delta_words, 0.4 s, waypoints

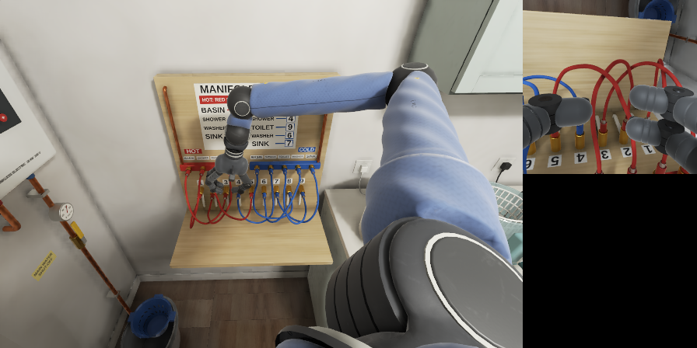R -130 592 681, -22 97 10, -98 -22 -4, 29, tips 0 -26 159, 15 25 160, -15 25 160. Base. Head -48 37. Camera 976, 0 60 80, 100 0 0

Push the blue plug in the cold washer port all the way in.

R right 69 down 11 near 132 tipaway 1 cw 1 tipleft 5 open 1t500500500i500501500m500500500 B500500500
